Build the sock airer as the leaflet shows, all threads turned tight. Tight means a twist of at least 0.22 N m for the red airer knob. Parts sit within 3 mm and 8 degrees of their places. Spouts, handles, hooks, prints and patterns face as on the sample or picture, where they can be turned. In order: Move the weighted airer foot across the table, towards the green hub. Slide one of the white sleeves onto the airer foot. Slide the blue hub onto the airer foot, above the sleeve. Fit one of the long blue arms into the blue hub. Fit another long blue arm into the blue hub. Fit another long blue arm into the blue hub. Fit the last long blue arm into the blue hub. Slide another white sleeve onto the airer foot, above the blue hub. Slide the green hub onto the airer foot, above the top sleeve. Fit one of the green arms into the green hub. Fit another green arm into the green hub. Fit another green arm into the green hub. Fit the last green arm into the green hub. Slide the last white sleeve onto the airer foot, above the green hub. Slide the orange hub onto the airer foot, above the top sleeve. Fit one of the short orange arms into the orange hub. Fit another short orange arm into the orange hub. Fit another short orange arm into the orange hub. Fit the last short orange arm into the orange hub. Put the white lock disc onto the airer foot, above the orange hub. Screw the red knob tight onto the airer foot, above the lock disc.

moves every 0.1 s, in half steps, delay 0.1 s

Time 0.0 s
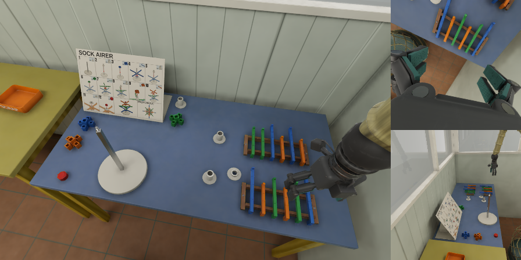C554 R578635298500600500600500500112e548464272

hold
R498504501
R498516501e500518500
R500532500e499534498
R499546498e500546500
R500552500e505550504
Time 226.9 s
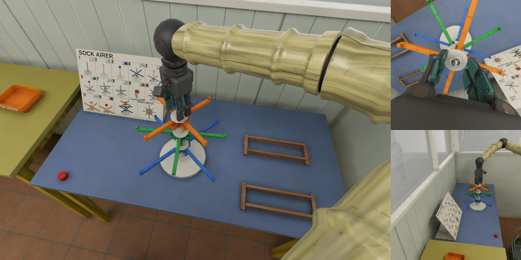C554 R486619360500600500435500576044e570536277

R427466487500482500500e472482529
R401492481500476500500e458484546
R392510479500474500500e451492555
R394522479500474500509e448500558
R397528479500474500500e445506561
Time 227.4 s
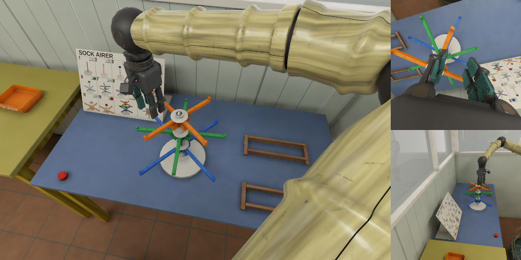C554 R461618355500600500421500561046e558532290

R399536478500472500500e442512561
R399544481499472501500e438516562
R401552481499474501500e436524561
R408556482501474501500e436528558
R413564481501474501500e436534555
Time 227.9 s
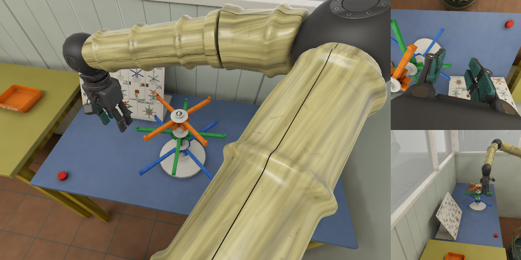C554 R434630349501600500408501538053e540537307

R416568481500474500500e435538554
R417570482500474500500e428540552
R417568485500474503500e427542548
R416568484500474503500e424544545
R417570482501474501500e424550542
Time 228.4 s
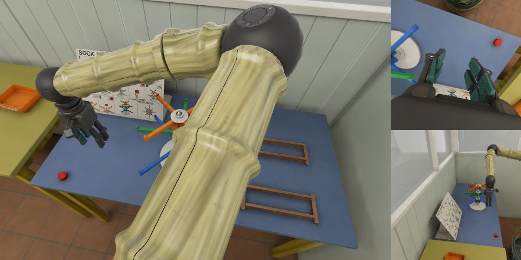C554 R410650345500600499401500514053e520548321

R417568482501474501500e423550538
R417568482500474500500e417546535
R418570484500476500500e419550531
R417568482501476501500e414552526
R417570482501474501500e413552522
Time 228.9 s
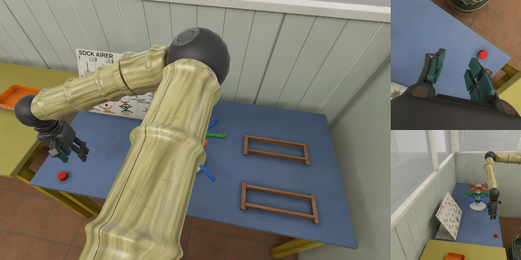C554 R387669340500600500401500489053e496562331

R418570484501474501500e415554518
R423564485501476501500
R431556486501478501500e429548507
R448544489501484501500
R466528494501490501500
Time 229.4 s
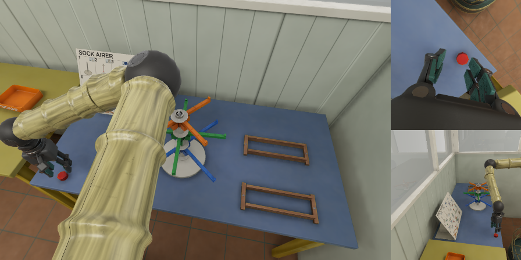C554 R367686336500600500405500468053e475575334

R483514497500494500500
R493506498500498500500
hold
hold
hold
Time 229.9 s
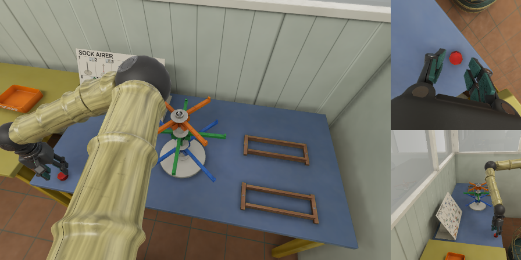C554 R365688336500600500406500466053e472576334

R500512500
R500524500
R500536497e493526498
R499540499e497530497
R499534499
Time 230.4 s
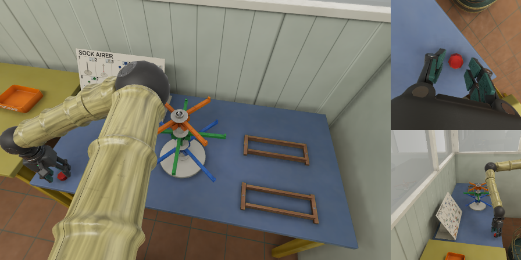C554 R365695335500600500406500466053e471581333

R500522500
R500512500
hold
hold
R500498500500500500460
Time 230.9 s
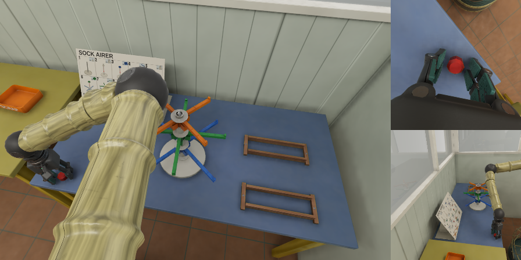C554 R365698335500600500406500466053e470583333

R500498500500500500460
R500500500500500500460
R500500500500500500467
hold
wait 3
R500490500
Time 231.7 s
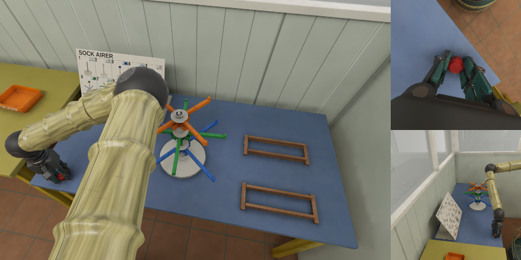C554 R365698335500600500406500466031e470583333

R501476499
R506456500e518476502
R516438502e530462502
R538428508500498500500e545448501
R560426514e564442497
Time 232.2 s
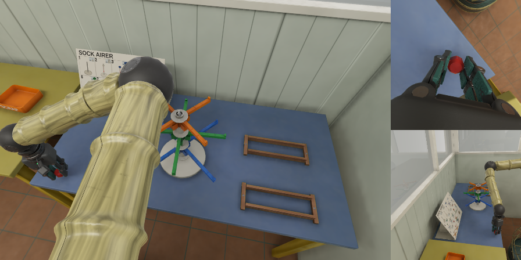C554 R369685336500600501406500466031e477573334

R575432515497496500500
R583438518e587452487
R586446518499498499500e591458482
R586444518500496500500e587452478
R584442519e581452475
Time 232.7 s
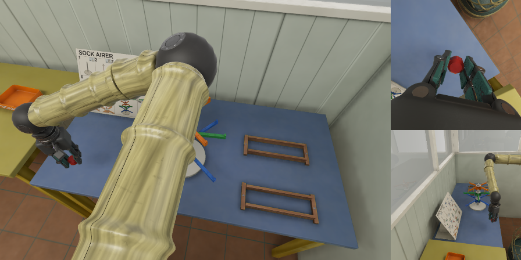C554 R391668341499600500407500462031e500559329

R583442518499496499500e583456471
R583444518499496499500e580460468
R587446516e583462462
R586444518499498499500e576462461
R584444516499496499500e573464458
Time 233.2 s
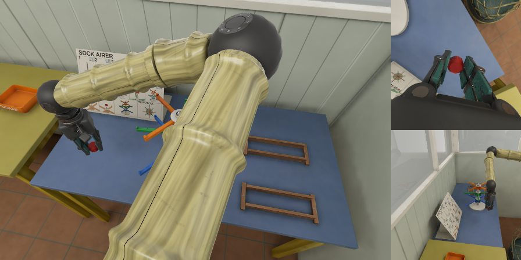C554 R415652346500600500408500460031e523548320

R583442518500496500500e572464454
R583442518500496500500e573464449
R583442518499496499500e566470451
R584442519e566474448
R584444519499496499500e562476446
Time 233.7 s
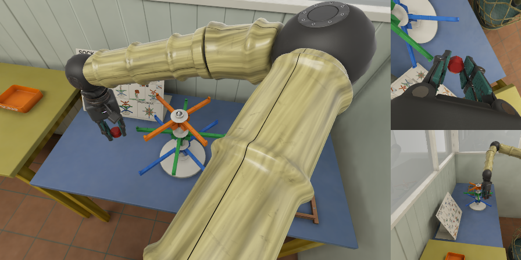C554 R439636350500600500410500457031e544539306

R583444518e556474446
R583444518501496499500e555478445
R583444518e552480445
R583444518499498499500e549482445
R583444518499496499500e545484446
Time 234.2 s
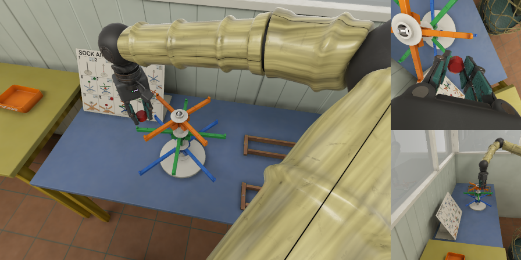C554 R462620355500600500411500454031e559534290

R586452518e544490447
R586464518500496500500e541496450
R577494515500496500500e534506460
R561522511e526522475
R538530508500498497500e516520488
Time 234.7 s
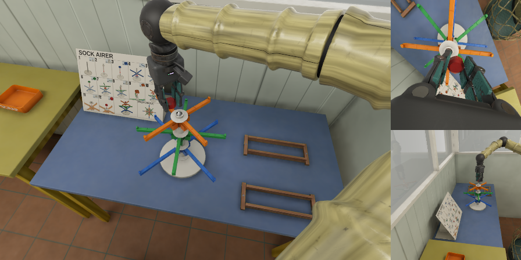C554 R484615359499600500413499451031e570535278

R520522503
R507510502
R501502499
hold
hold
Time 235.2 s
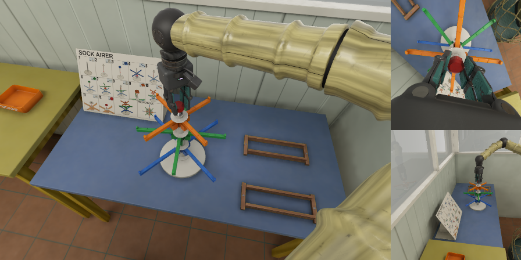C554 R487618360500600500413500450031e571536277

R499506501
R497512500
R497516500
R500516500
R500514500
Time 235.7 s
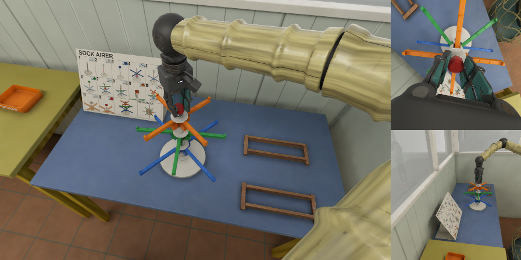C554 R487621360500600500413500450031e570537278

R499512499
hold
hold
R499502499500544500500e500500500
R499502499500588500500
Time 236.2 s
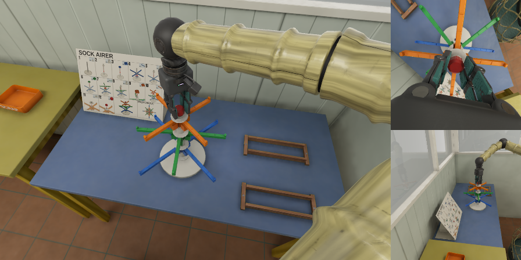C554 R487623360500600500407500462031e570538278

R500502500500602500500e497490500
R500502500500604500500
R500502500500604500500e494484500
R500502500501604499500e494484500
R500502500501604499500e496490501
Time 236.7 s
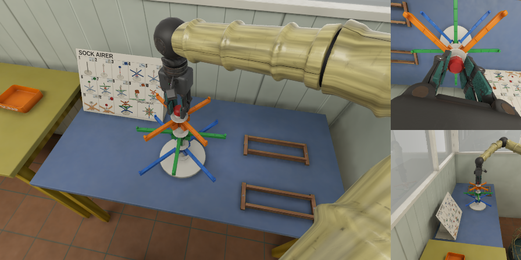C554 R487623360500600500417500556031e569533278

R500502500500602500500
R501502499500602500500e493484501
R501502499499604499500
R501500499499604499500e491484503
R500500497500604500500
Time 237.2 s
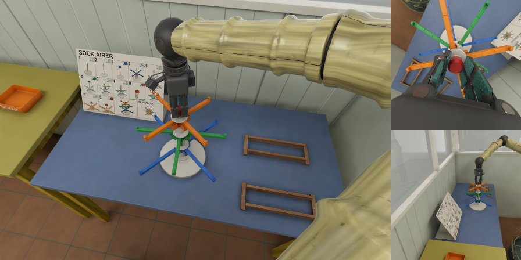C554 R487623360500600500501500600031e567529278

R501500499500604500500e492480500
R500500497499602499500
R500500497499604499500e489478503
R501500499499604499500
R501500499499604499500e487476501
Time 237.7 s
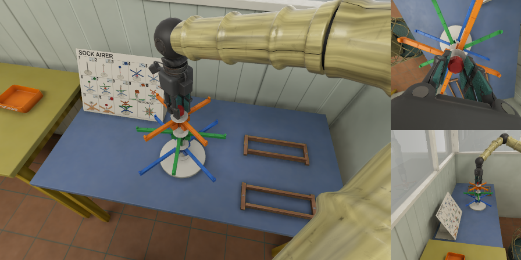C554 R487623360499600501584500554031e565523278

R500500497499602499500e489482503
R500500497499602499500
R500500497499604499500e483470502
R500500497499604499500
R500500497500604500500e482470501
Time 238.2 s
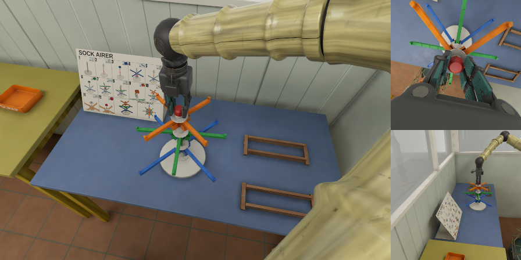C554 R487623360500600501592501460031e560516278

R500500497499604499500e482472504
R499500499499602499500
R499500499500602500500e474466502
R499500499500596500500e477472502
R500500497500560500500
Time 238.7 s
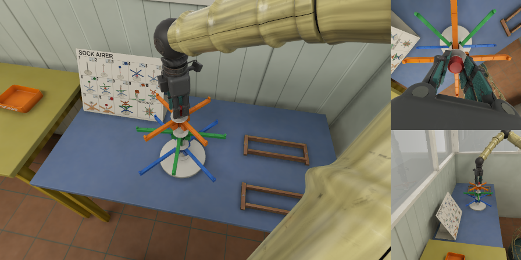C554 R487623360500600501520501402031e555507279

hold
hold
R499500499500500500500
hold
R499500499500500500513
hold
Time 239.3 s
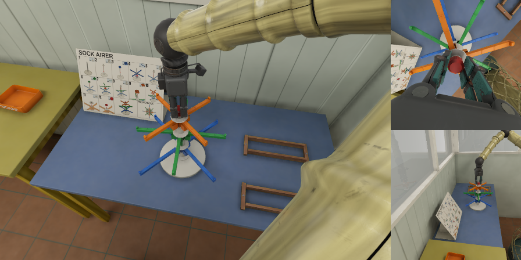C554 R487623360500600501510501400031e554506279

hold
R500498500
R500498500500492500500
R499498501500454500500e513518499
R499500501500416500500
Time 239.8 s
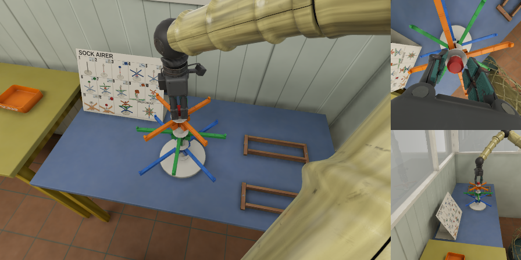C554 R487623360500600501525501403044e555508279

R500502500500400500500e524536499
R500500500500396500500e526538498
R499500499500396500500e521534499
R499498499500398500500e518530499
R497500500500396500500
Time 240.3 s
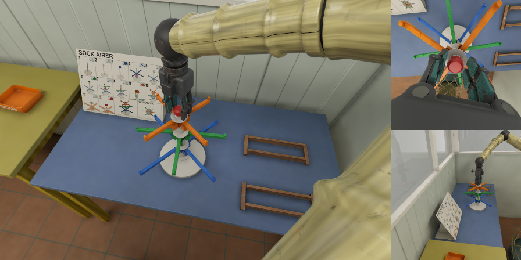C554 R487623360500600501594500466044e561517278

R500500500500396500500e514528500
R500500500500396500500e516532499
R500500500500396500500
R499500501500398500500e511524500
R497500500500398500500
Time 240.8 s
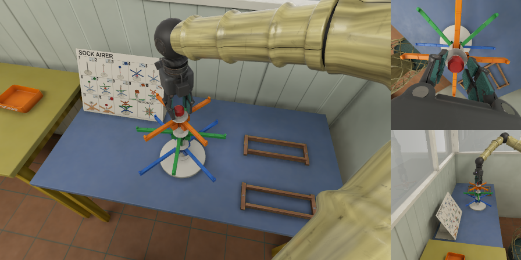C554 R487623360500600500580500560044e565524278

R500500500500396500500e511524500
R500500500500396500500e511526500
R499500499500396500500
R497500500500396500500e508522500
R499500499500396500500
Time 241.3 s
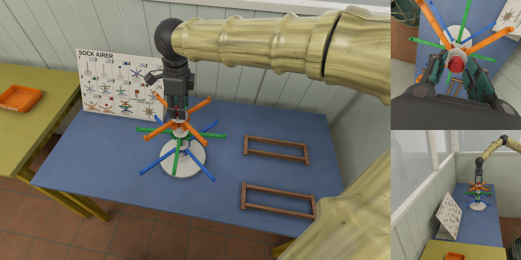C554 R487623360500600500493500600044e567530278

R500500500500398500500e507518499
R500498500500396500500e506518500
R500500500500396500500e506518500
R499500501500398500500e506516500
R497500500500398500500
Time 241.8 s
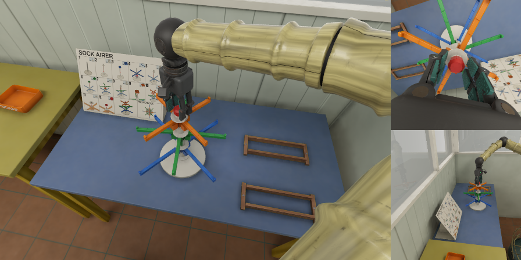C554 R487623360500600500413500549044e569534278

R499500499500400500500e506516500
R499500499500402500500
R500500500500402500500e506518500
R500498500500428500500
R500500500500468500500
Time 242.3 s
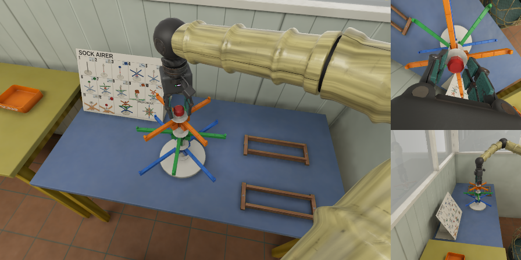C554 R487623360500600500406500465044e571538278

R499498501500492500500
R497500500500500500460
R499500499500500500460
R500500500500500500460
R500498500500500500469
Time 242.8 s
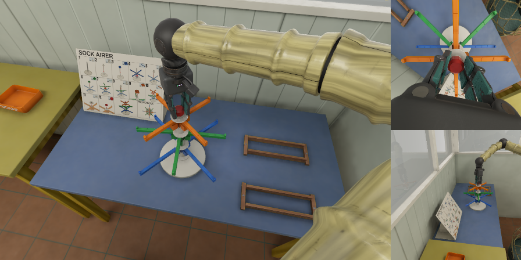C554 R487623360500600500408500461031e571538278

hold
R500498500500528500500
R500498500500568500500e496492501
R500498500500592500500
R500498500500598500500e494486500
R500498500500600500500e496490501
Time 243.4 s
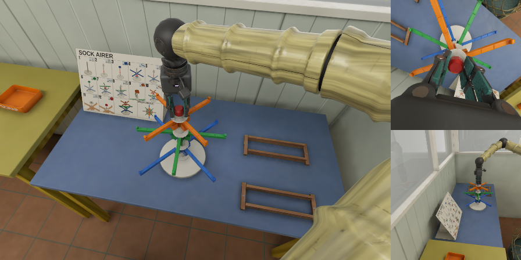C554 R487623360500600500401500513031e570535278

R500498500500602500500
R500498500499604499500e493482501
R500498500499604499500
R500498500501604499500e494484500
R500498500500602497500
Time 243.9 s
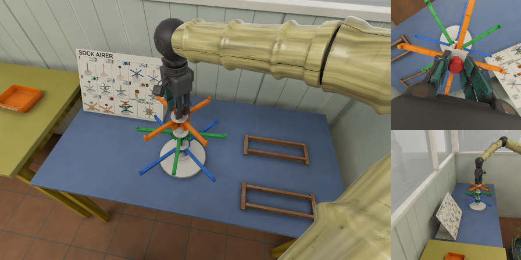C554 R487623360500600500455500590031e568531278

R500498500499602499500e493482501
R500498500500604500500
R500498500500604500500e492480500
R501500499499604499500e491484503
R501500499499604499500
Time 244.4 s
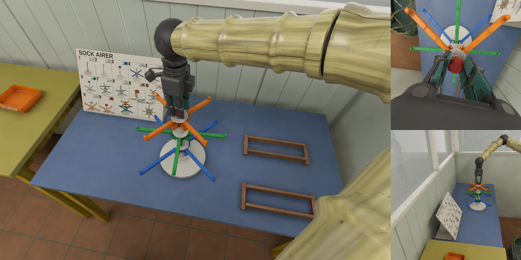C554 R487623360500600500550500587031e566526278

R501500499499604499500e487474501
R500500500499604499500e489480503
R501500499500604500500
R500498497500604500500e484472501
R499500499499604499500e486474502
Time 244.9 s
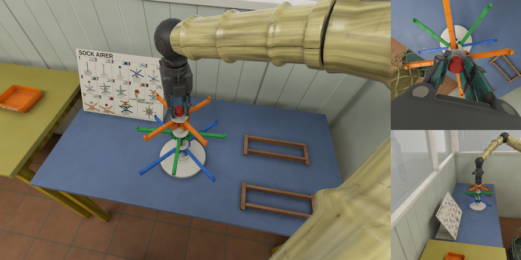C554 R487623360499600501600500505031e563519278

R499498499499604499500
R499498499500604500500e482470501
R499498499499604499500e482472501
R499498499499604499500e479470504
R499500499500604500500
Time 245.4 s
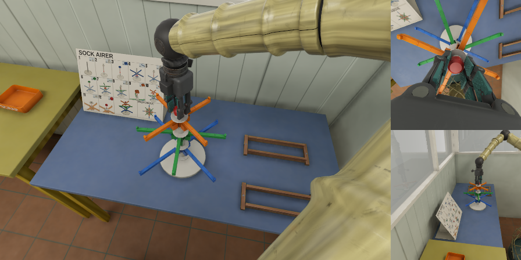C554 R487623360500600500559501419031e558511279

R499498499500590500500e477468502
R499498499499550499500
hold
R500498500500502500500
hold
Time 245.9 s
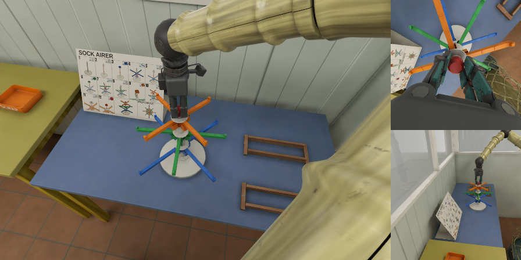C554 R487623360500600501511501401031e555507279

hold
R499498499499500499513
hold
R500500500500500500500
hold
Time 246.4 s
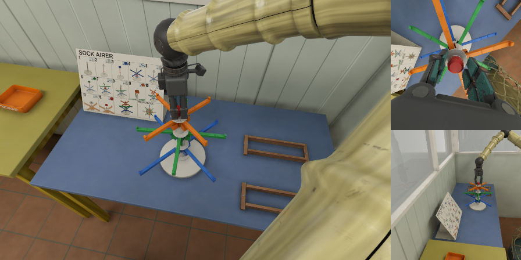C554 R487623360500600500510500401044e554507279

R500500500500486500500
R499500499500446500500e514518498
R497500500500412500500e524534496
R500500500500400500500
R500498500500396500500e523532498
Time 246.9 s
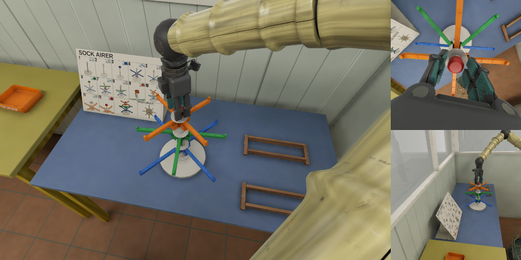C554 R487623360500600500562500422044e558512279

R497498500500396500500
R497500500500396500500e518532499
R500500500500396500500
R500500500499398501500e517530498
R500500500500396500500
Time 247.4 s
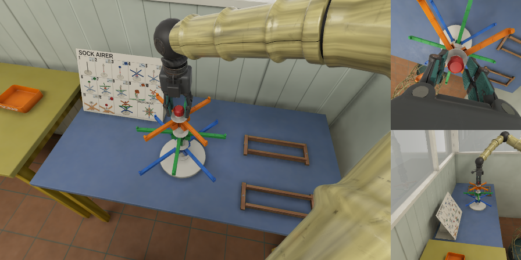C554 R487623360500600500600500509044e563520278

R499500501500396500500e514526500
R497500500500396500500
R499500499500396500500e511526500
R499500499500396500500
R500500500500398500500e510522499
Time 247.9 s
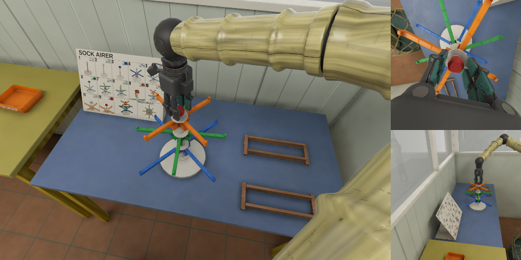C554 R487623360500600500546500589044e566527278

R499500501500396500500
R499500499500396500500e507518499
R500498500500398500500e510524499
R500500500500398500500
R500502500500396500500e506516500
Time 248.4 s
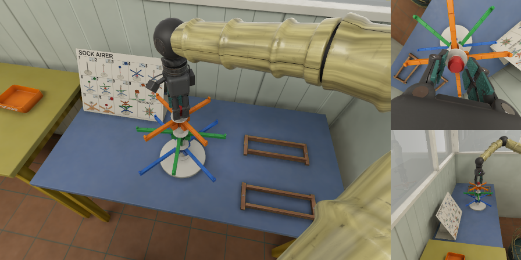C554 R487623360500600500452500588044e568532278

R497500500500396500500
R499498499500396500500e506520500
R499498499500398500500
R500500500499402501500e506518500
R499500501500402500500
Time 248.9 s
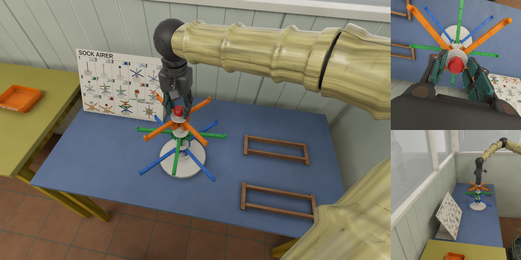C554 R487623360500600500400500509044e570537278

R497500500500404500500e503512500
R499500499500436500500
R500500500500474500500
hold
R500500500500500500460
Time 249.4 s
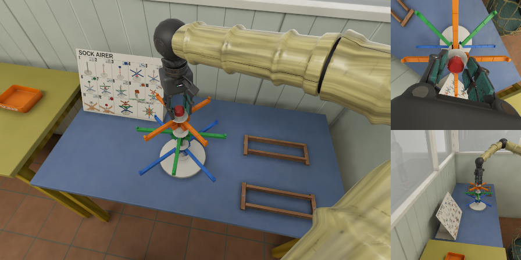C554 R487623360500600500408500461044e570538278

R500500500500502500460
R499498499500502500460
hold
R500498500500502500500
R500498500500534500500e499500501
R500498500500574500500
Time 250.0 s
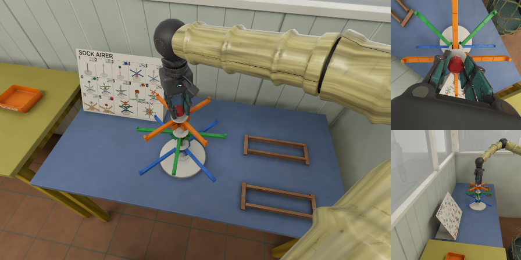C554 R487623360500600500406500466031e570538278

R500498500500594500500e496488501
R500498500500598500500
R500498500500600500500e494484500
R500498500500602500500e494486500
R500498500500604500500e494484500
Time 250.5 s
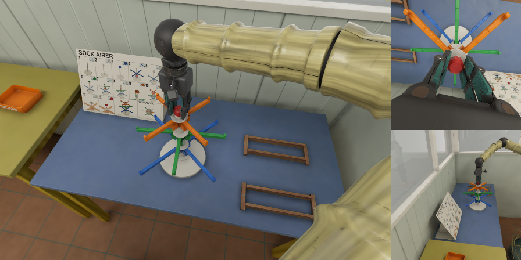C554 R487623360500600500415500552031e569534278

R500498500500604500500e493482501
R500498500500604497500e493482501
R500498500500604497500
R500498500500604500500e493484501
R500498500500604500500
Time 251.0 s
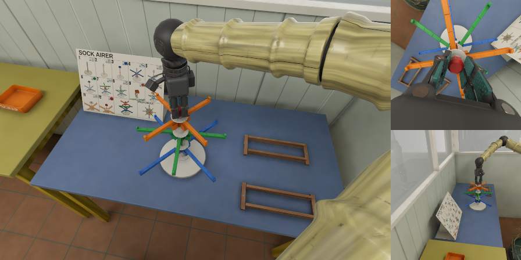C554 R487623360500600500497500600031e567529278

R501498499500602500500e492480500
R501498499499604499500e492480500
R500498500499604499500e490480501
R500498500499604499500
R500500500499604499500e489478503
